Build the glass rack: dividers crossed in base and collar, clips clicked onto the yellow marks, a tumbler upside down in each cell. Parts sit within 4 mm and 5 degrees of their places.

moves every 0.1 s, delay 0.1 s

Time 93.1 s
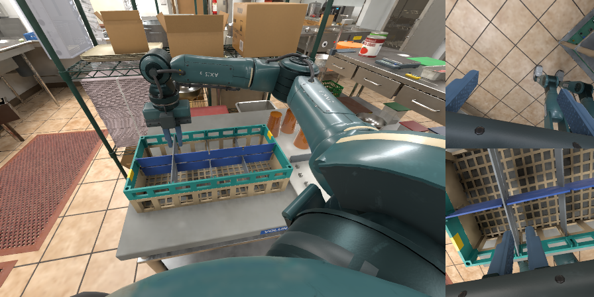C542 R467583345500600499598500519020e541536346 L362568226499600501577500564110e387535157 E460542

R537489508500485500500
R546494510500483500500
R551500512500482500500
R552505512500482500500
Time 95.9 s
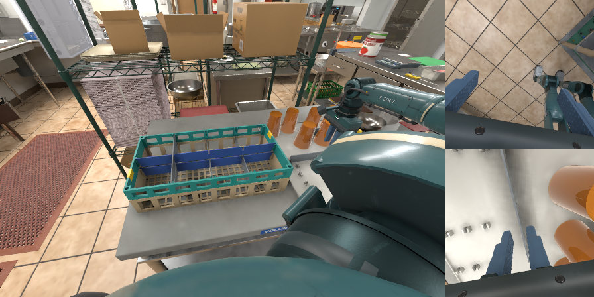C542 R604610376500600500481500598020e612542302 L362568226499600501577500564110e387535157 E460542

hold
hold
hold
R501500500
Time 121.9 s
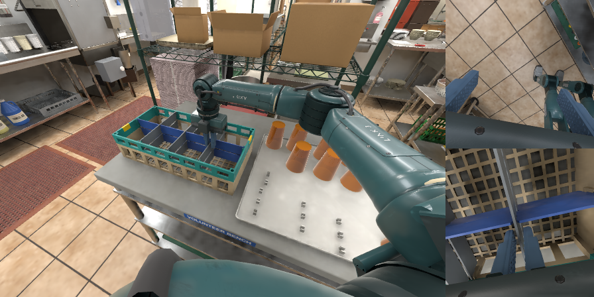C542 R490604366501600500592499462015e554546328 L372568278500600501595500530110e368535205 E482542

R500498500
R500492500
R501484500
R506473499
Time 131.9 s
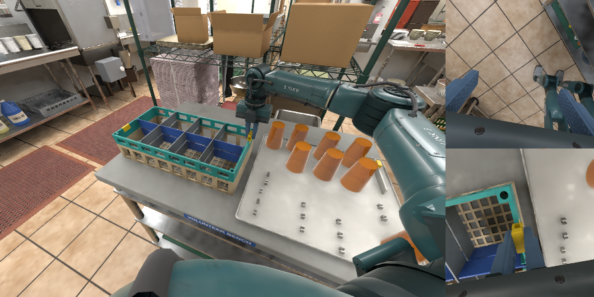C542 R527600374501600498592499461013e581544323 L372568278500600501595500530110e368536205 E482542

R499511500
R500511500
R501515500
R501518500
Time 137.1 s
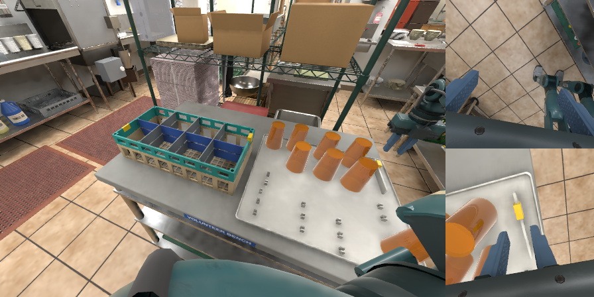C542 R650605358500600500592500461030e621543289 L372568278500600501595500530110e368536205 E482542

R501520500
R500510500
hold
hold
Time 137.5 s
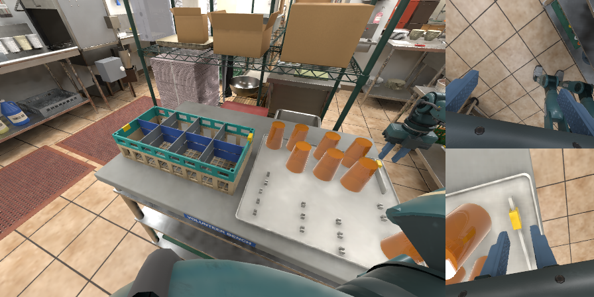C542 R651612358500600500592500461030e620545291 L372568278500600501595500530110e368536205 E482542

hold
hold
R499502505500499502500
R499506508501498503500
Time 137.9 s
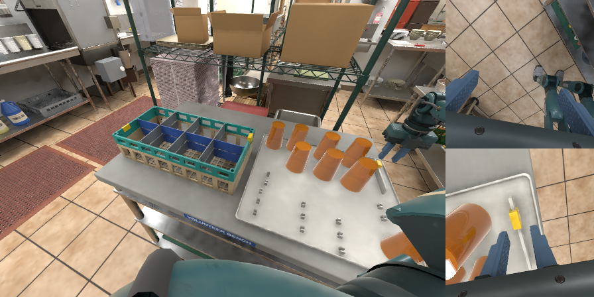C542 R651612359500600500592500462030e620545291 L372568278500600501595500530110e368536205 E482542

R499512507501498502500
R500516504501499501500
R500518502
R499518501
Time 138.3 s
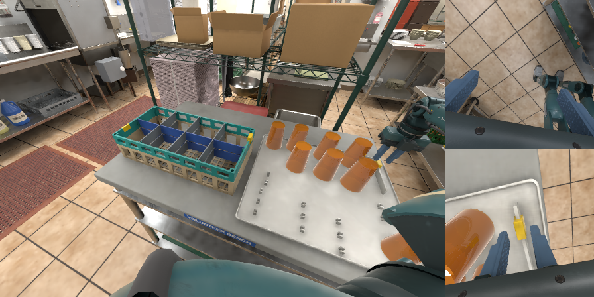C542 R650618361497600501593503464030e617548296 L372568278500600501595500530110e368536205 E482542

R500517500
R500514500
R501508500
hold
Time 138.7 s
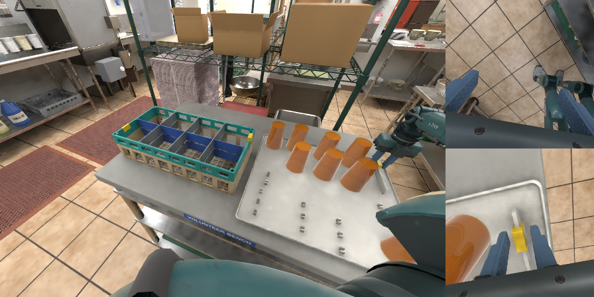C542 R650625361497600501593503464030e614551298 L372568278500600501595500530110e368536205 E482542

hold
R500499500500500500470
hold
hold
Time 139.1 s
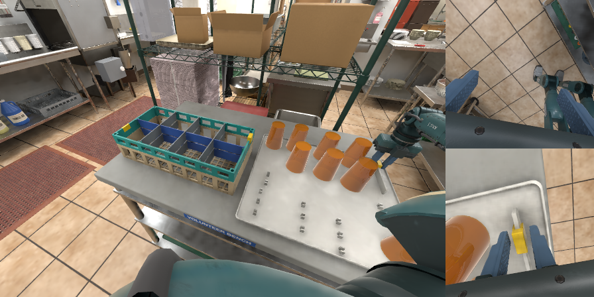C542 R650625361497600501593503464024e614552298 L372568278500600501595500530110e368536205 E482542

hold
hold
hold
hold
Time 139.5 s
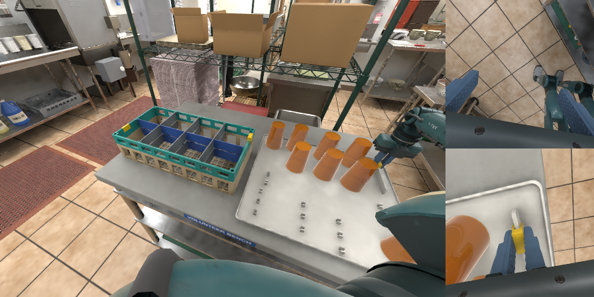C542 R650625361497600501593503464013e614552298 L372568278500600501595500530110e368536205 E482542

hold
R500494500
R500485500
R499474500
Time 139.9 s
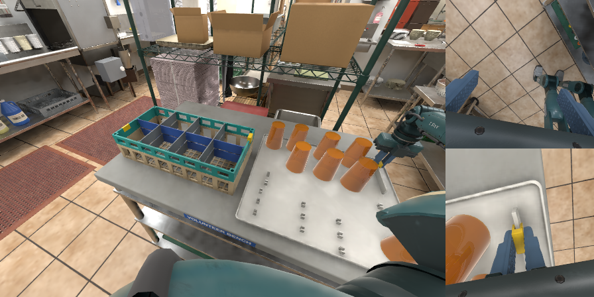C542 R650623361497600501593503464013e614551298 L372568278500600501595500530110e368536205 E482542

R500466500
R500458500
R500453500
R500455499
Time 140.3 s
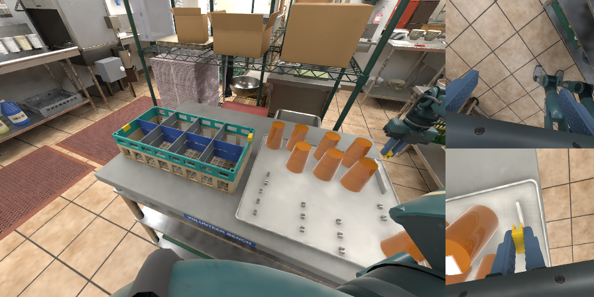C542 R650607361497600502593503464013e618545294 L372568278500600501595500530110e368536205 E482542

R500462499
R500472500
R500482501
R500492501
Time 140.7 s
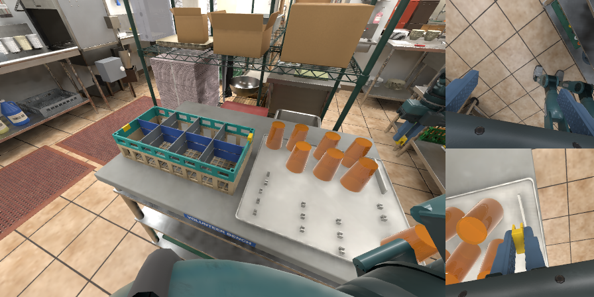C542 R650592361497600502593503464013e619541293 L372568278500600501595500530110e368536205 E482542

R500498500
hold
hold
B502502501
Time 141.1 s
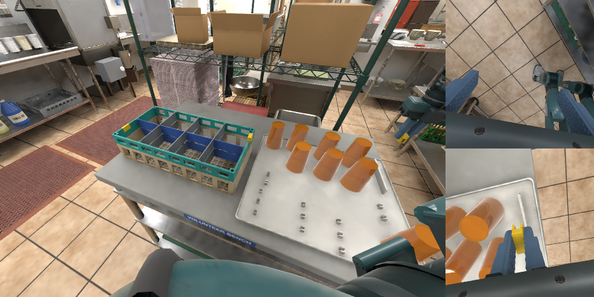C542 R650590361497600501593503464013e619540294 L372568278500600501595500530110e368536205 E482542

B506506503
B511511506
R499500500499500500500 B517518510
B523523513
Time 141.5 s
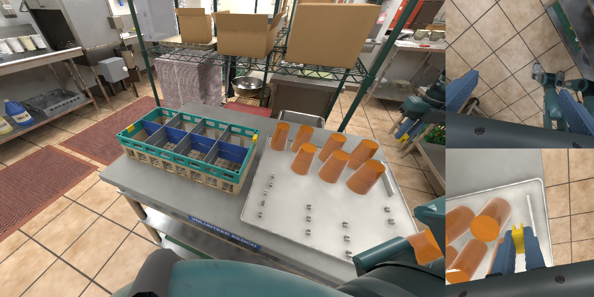C542 R650590361497600501593503464013e620540293 L372568278500600501595500530110e369536205 E482542

R498499501 B527528516
B530531518
B532534519
B534536520
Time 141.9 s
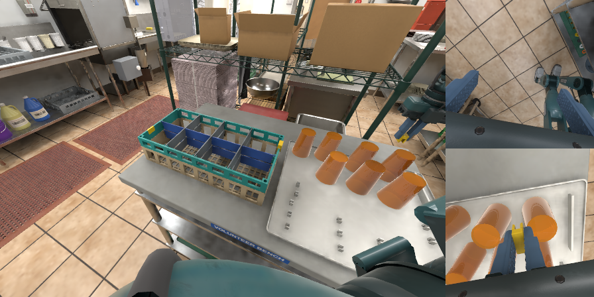C542 R650590362497600501593503464013e621540292 L372568278500600501595500530110e370536205 E482542

B534536520
B534535520
B532532518
B529529517
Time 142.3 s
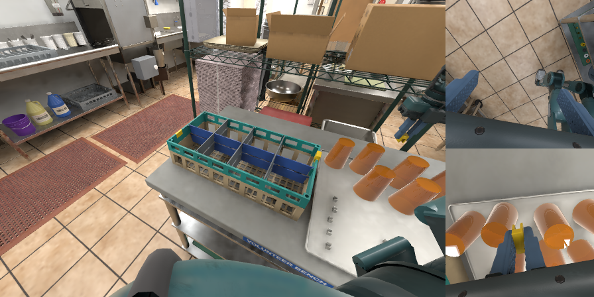C542 R650590361497600501593503464013e621540292 L372568278500600501595500530110e370536205 E482542

B524525514
B519521512
B515515509
B509509505
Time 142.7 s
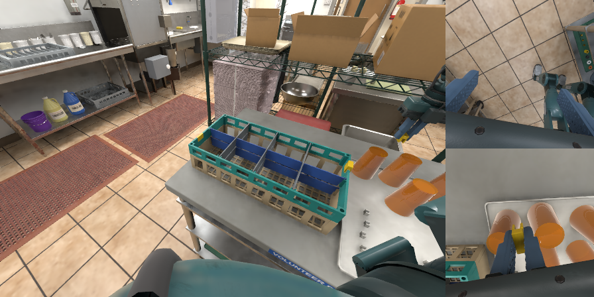C542 R650590361497600501593503464013e620540293 L372568278500600501595500530110e369536205 E482542

hold
hold
hold
hold
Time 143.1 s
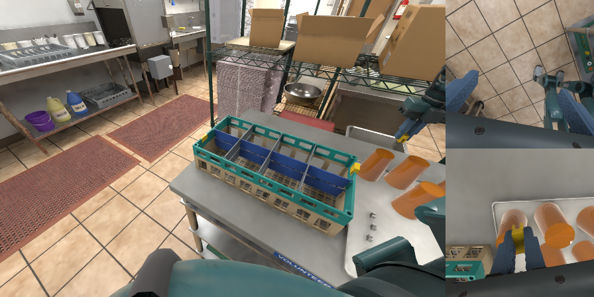C542 R650590361497600501593503464013e618540295 L372568278500600501595500530110e368536205 E482542

hold
R500500500
hold
hold
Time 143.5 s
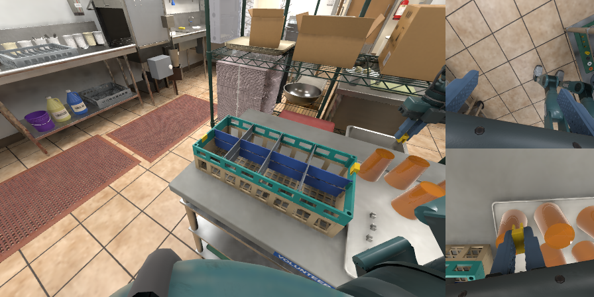C542 R650590361497600501593503464013e618540294 L372568278500600501595500530110e368536205 E482542

hold
E489500
E464500
E433500
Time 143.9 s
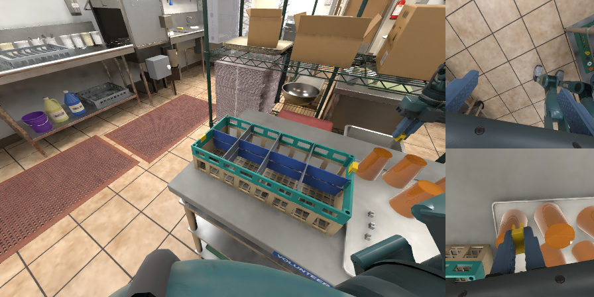C542 R647590365497600501594503466013e617540297 L371568275500600501595500533110e369536202 E481542

E412500
E409500
E429500
hold
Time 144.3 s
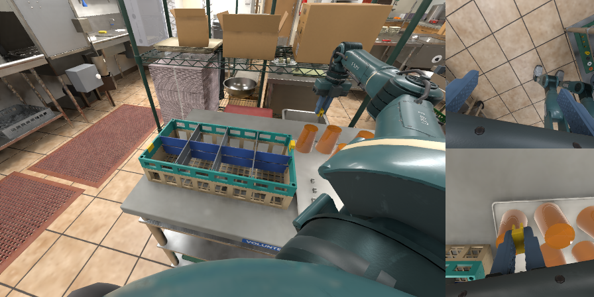C542 R591590407497600500600503500013e586540333 L362568227500600501578500563110e386536158 E461542

hold
hold
hold
hold
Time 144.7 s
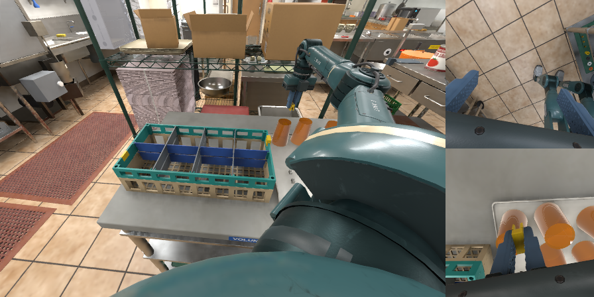C542 R573590415497600499599503510013e575540340 L363568214499600501571500570110e393536147 E455542

hold
hold
R493500497
R484500494
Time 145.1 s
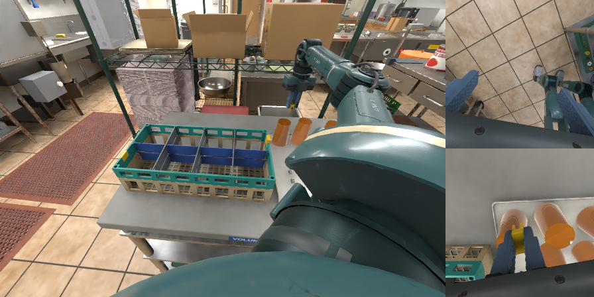C542 R573590415497600499599503510013e575540340 L363568214499600501571500570110e393536147 E455542

R474500490500501500500
R464500486500502500500
R455499482500502500500
R451499481499502500500
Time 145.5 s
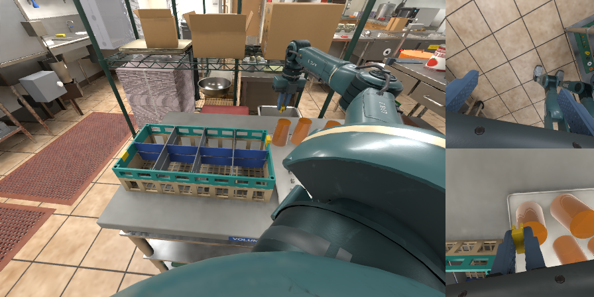C542 R560590410497600500600503508013e580541338 L363568214499600501571500570110e393536147 E455542

R448500480499502500500
R447500480
R447500479500502500500
R448500479
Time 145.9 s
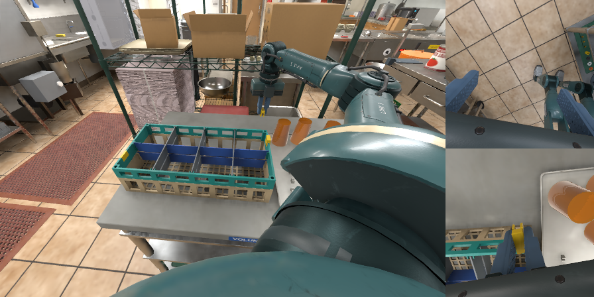C542 R537590401498600499600502506013e579541338 L363568214499600501571500570110e393536147 E455542

R448500480499502500500
R448500480499502500500
R448500480500502500500e479499511
R448500480500502500500
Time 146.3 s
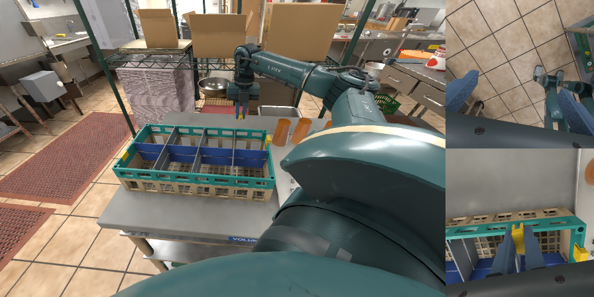C542 R515590391499600499600501503013e572542342 L363568214499600501571500570110e393536147 E455542

R448499480
R448500479500501500500
R449500479500502500500
R449500480500502500500
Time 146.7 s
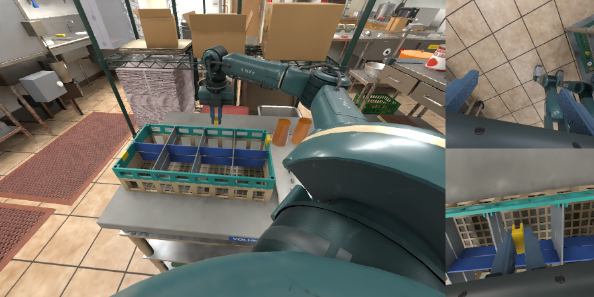C542 R492590382499600499600501500013e560542347 L363568214499600501571500570110e393536147 E455542

R448500480500502500500
R448500480500502500500
R448500480500502500500
R449499480499502500500
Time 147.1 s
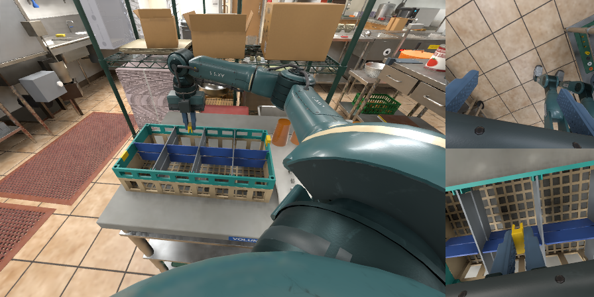C542 R469590373500600499600500497013e543543350 L363568214499600501571500570110e393536147 E455542

R448499480e452495497
R449500480500502500500
R448500479
R448500479500502500500
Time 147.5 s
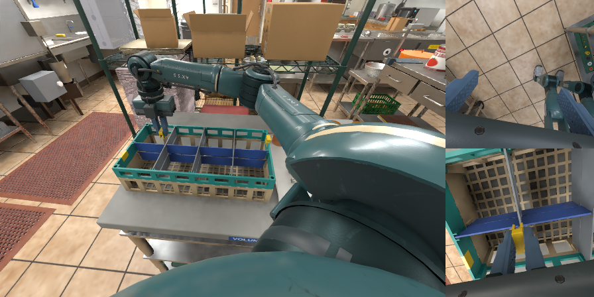C542 R447590364500600498600500494013e522542348 L363568214499600501571500570110e393536147 E455542

R448500479
R450501480501502500500
R458503483501502500500
R466506487
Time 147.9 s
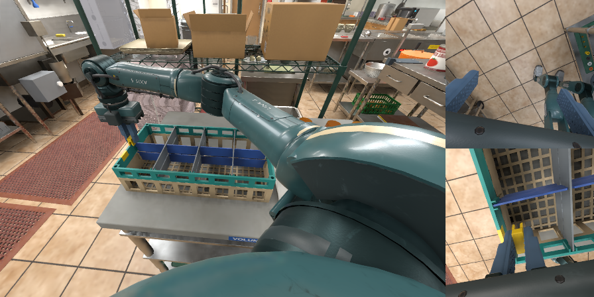C542 R425590356501600499600499492013e500541340 L363568214499600501571500570110e393536147 E455542

R479511492500500500500
R490513496
R497509499
hold
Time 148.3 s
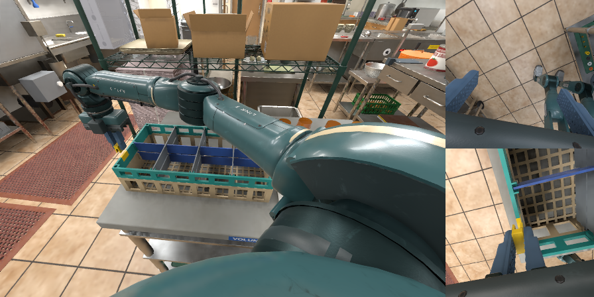C542 R417595352501600499600499491013e488542332 L363568214499600501571500570110e393536147 E455542

hold
R500500500
R500501500
R500505500
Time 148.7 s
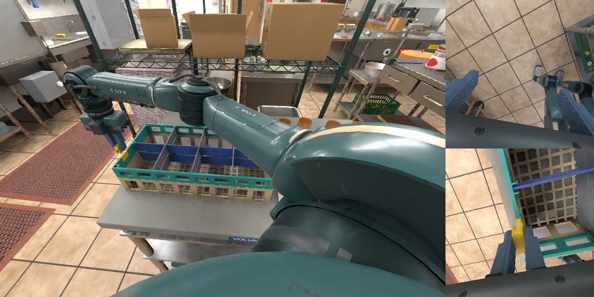C542 R417595353501600499600499491013e488542332 L363568214499600501571500570110e393536147 E455542

R501509500501501500500
R501510500
R500510500
R500511500
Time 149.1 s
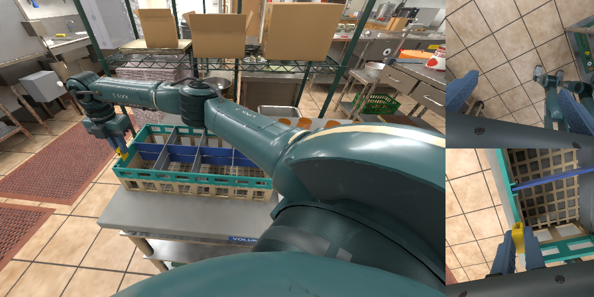C542 R417599352501600500600499490013e489544332 L363568214499600501571500570110e393536147 E455542

R500511500
R500511500
R500511500
R500515500
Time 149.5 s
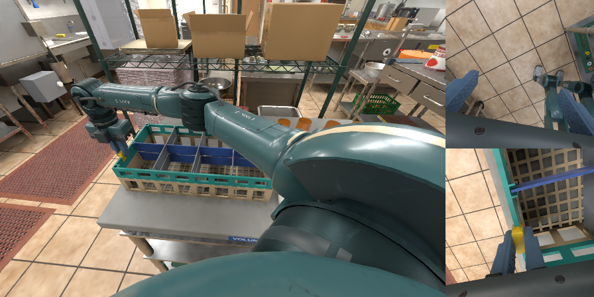C542 R417602353500600500600500490013e488546332 L363568214499600501571500570110e393536147 E455542

R500519500
R500520500
R500519500
R500514500
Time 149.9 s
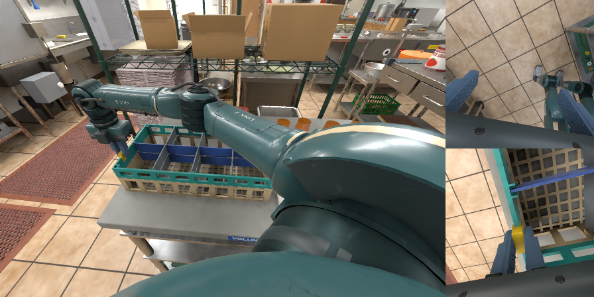C542 R416603353500600500600500490013e488546333 L363568214499600501571500570110e393536148 E455542

R500508500
R500502500
R500498500
R500496500
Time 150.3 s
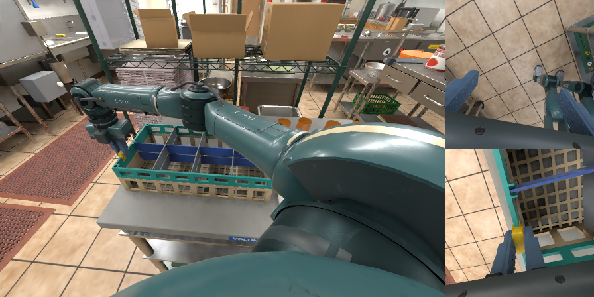C542 R417602352501600500600499490013e489546332 L363568214499600501571500570110e393536147 E455542

hold
hold
hold
R500501500
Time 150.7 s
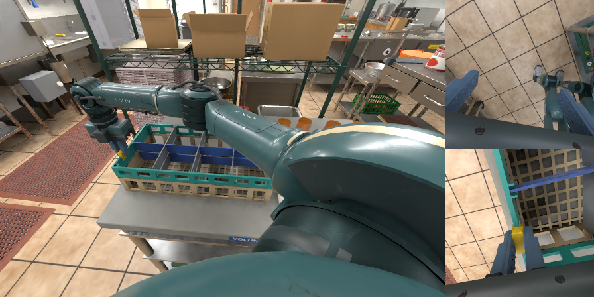C542 R417602352501600500600499490013e489546332 L363568214499600501571500570110e393536147 E455542

R500503500500500500513
hold
hold
R500501500
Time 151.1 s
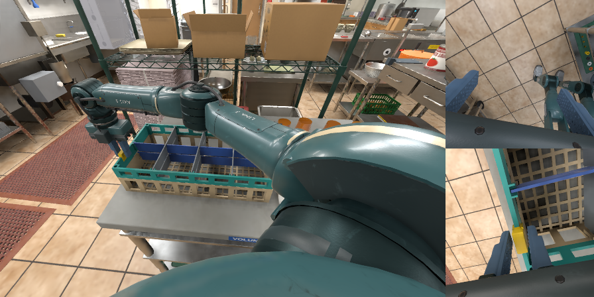C542 R417602352501600500600499490026e489546332 L363568214499600501571500570110e393536147 E455542

R500500500
R500493500
R502485500499500500540
R508478502500500500540
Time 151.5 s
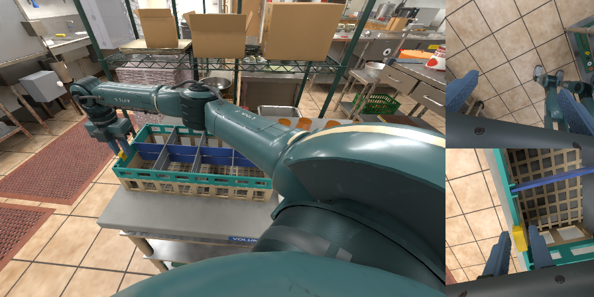C542 R417600352501600500600499490026e489545332 L363568214499600501571500570110e393536147 E455542

R516474505500500500540
R527478508500500500540
R538485512500500500533
R546493514
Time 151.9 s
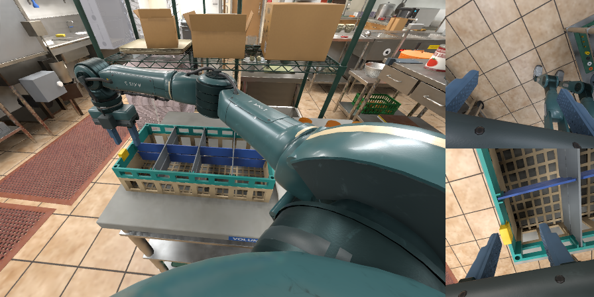C542 R426591355500600500600500490058e497541338 L363568214500600501571500570110e393536147 E455542

R550498515
R551502516
R551502516
R551502515
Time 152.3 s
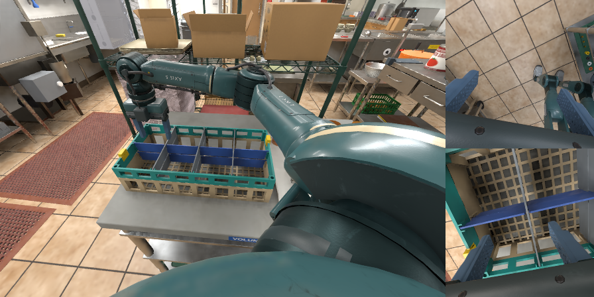C542 R448590362500600500600500490078e518542347 L363568214500600501571500570110e393536147 E455542

R551502515
R551502516
R552502516
R552502516
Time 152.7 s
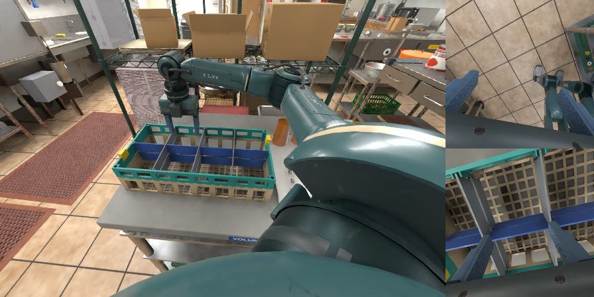C542 R471590369500600500600500490078e540543350 L363568214500600501571500570110e393536147 E455542

R551501516
R551501516
R551502516
R551502516
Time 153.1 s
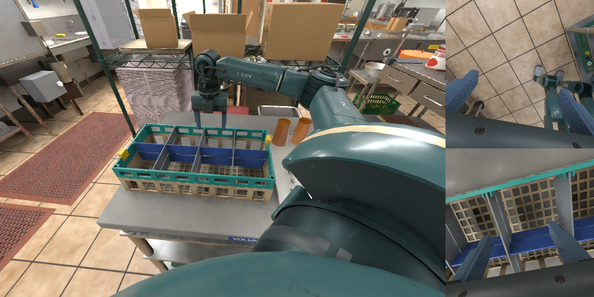C542 R493591376500600499600500490078e559543347 L363568214500600501571500570110e393536147 E455542

R552502516
R552502515
R552502515
R552502516
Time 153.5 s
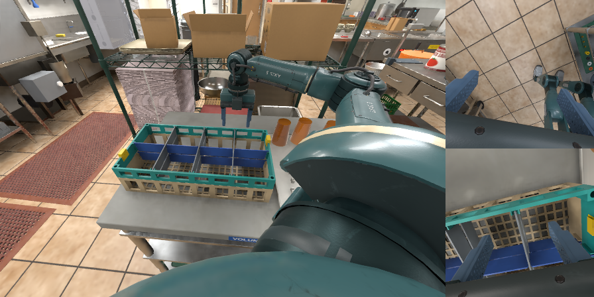C542 R516592383500600499600500490078e575542340 L363568214499600501571500570110e393536147 E455542

R551501516
R552502516
R552502516501500500500
R552501516
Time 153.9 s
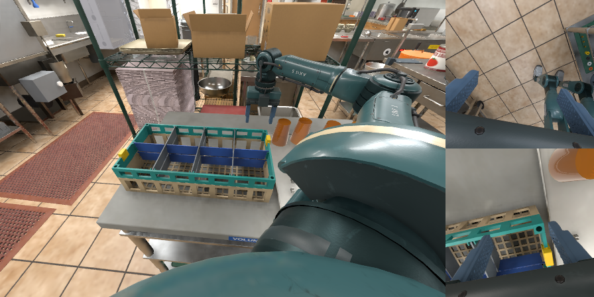C542 R538593390500600499600500490078e585541333 L363568214499600501571500570110e393536147 E455542

R551501515
R552502515
R552502515
R552502516
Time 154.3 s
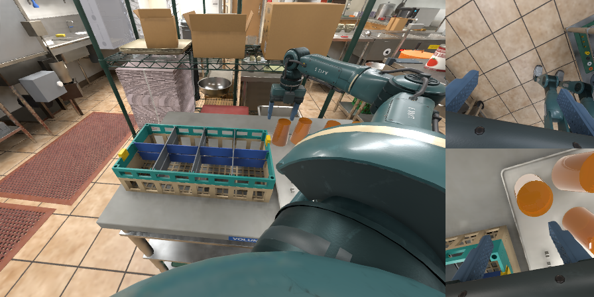C542 R561593396500600500600500490078e591540328 L363568214499600501571500570110e393536147 E455542

R551502515
R546502514
R538501512
R529501509
